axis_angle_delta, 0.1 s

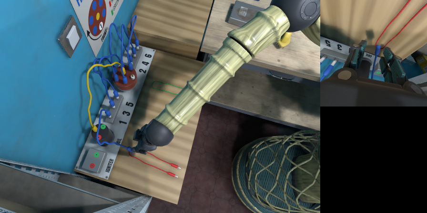R 918 54 90, 34 0 -94, 2 100 0, 48. Camera 826 220 953, 4 -36 -93, -99 -15 2

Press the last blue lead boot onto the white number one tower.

position: -0.4 2.2 -1.7; rotation: 0.02 0.63 -0.77 8.4
